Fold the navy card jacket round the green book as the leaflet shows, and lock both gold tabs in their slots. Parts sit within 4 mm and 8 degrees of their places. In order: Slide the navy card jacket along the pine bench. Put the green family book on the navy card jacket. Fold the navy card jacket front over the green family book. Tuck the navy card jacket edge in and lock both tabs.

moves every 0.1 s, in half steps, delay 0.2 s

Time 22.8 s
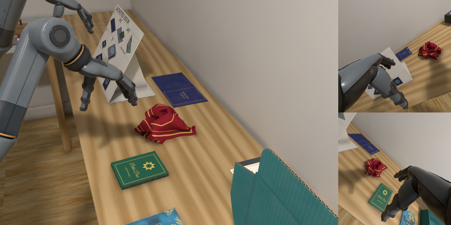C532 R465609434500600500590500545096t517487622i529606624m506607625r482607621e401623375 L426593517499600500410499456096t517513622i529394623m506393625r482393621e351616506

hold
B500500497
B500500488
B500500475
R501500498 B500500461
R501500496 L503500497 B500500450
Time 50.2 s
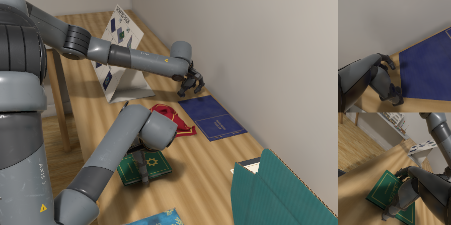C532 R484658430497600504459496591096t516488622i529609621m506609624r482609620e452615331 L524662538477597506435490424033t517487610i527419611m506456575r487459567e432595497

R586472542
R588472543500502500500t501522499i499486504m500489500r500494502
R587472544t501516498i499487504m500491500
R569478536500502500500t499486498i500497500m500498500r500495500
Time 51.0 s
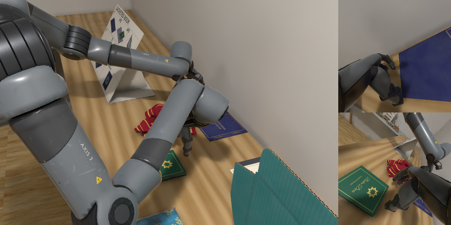C532 R514650444497600503460496592069t517507624i528594626m506591625r483599621e477615349 L524662538477597506435490424033t517487610i527419611m506456575r487459567e432595497

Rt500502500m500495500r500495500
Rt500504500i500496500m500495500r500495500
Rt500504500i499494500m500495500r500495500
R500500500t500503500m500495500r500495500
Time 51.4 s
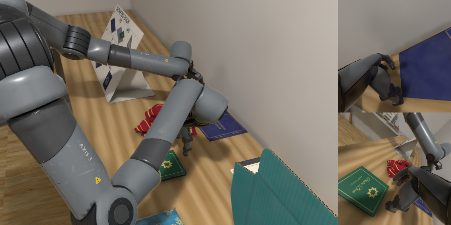C532 R513649444497600503460496592062t517510624i528592624m506584625r483593621e477615349 L524662538477597506435490424033t517487610i527419611m506456575r487459567e432595497

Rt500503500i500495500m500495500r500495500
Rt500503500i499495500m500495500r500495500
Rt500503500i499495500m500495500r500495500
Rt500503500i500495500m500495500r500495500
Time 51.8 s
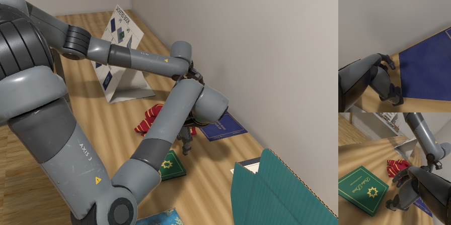C532 R513649444497600503460496592051t517514624i527585625m506578625r484587621e477615350 L524662538477597506435490424033t517487610i527419611m506456575r487459567e432595497

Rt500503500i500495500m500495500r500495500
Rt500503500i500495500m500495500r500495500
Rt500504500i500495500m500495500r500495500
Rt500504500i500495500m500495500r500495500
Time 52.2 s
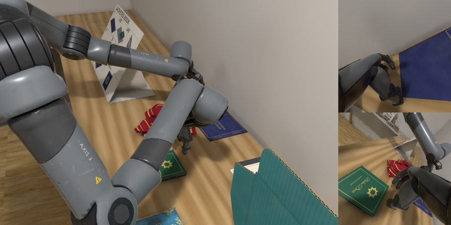C532 R513649444497600503460496592041t517517624i526578625m506571625r484581621e477615350 L524662538477597506435490424033t517487610i527419611m506456575r487459567e432595497

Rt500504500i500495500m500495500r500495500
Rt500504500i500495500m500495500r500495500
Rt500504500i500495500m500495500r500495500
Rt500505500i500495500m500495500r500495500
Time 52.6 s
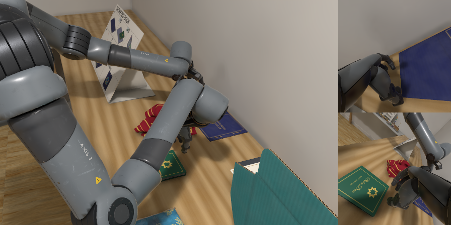C532 R513649444497600503460496592030t517522624i526572625m506565625r485575621e477615350 L524662538477597506435490424033t517487610i527419611m506456575r487459567e432595497

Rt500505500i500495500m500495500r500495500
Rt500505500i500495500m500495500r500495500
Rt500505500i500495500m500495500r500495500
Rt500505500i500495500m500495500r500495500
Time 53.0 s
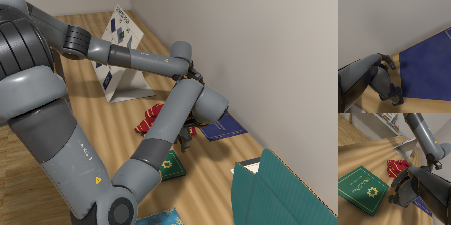C532 R513649444497600503460496592019t517527624i525566625m506559625r486568621e477615350 L524662538477597506435490424033t517487610i527419611m506456575r487459567e432595497

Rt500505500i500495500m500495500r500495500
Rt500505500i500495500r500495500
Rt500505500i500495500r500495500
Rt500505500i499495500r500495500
